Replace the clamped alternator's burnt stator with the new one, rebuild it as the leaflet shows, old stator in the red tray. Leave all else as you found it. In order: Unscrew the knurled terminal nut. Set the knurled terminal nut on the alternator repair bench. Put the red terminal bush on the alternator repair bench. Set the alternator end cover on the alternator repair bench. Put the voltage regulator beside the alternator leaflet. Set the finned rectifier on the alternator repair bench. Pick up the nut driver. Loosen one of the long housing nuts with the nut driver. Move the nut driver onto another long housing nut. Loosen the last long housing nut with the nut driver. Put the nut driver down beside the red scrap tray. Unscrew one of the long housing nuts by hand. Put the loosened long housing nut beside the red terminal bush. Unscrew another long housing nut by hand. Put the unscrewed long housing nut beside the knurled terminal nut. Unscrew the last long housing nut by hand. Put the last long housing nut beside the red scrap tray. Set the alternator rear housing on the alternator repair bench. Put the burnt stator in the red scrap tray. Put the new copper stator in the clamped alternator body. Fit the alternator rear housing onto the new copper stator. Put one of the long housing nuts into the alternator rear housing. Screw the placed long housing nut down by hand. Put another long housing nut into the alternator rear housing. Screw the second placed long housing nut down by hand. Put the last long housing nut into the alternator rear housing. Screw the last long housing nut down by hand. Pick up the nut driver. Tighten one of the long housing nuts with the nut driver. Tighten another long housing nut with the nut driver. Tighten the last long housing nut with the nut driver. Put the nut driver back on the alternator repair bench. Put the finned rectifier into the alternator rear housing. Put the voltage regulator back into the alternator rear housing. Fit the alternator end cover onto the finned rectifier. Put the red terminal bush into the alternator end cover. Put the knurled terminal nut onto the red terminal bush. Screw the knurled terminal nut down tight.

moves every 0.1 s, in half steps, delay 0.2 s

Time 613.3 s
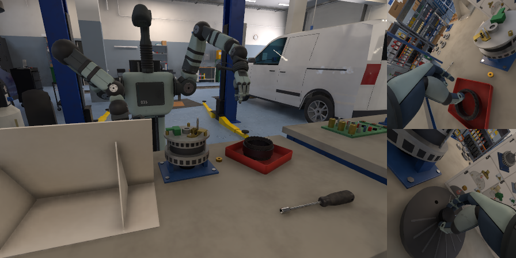C519 R441585410501600500541500409035t513515605i520562605m505562605r492534556e380490445 L544535446499600500494500600022t512485605i512437605m505464562r492466555e509461527

Rt500508499i499497499m500496499r500500499
Rt501516497i499493498m500492498r500500497
Rt501513498i499495499m500494499
Rt501514497i499494499m500493498
Rt501515497i499493499r500500498
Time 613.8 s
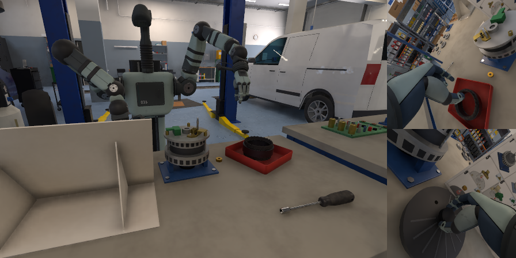C519 R441585410501600500541500409032t513516605i520560605m505561605r492534554e380490445 L544535446499600500494500600022t512485605i512437605m505464562r492466555e509461527

Rr500500498
Rt501514497r500500498
R500494500r500500498
R500476500
R502450502r500500498
R509422504500498500500
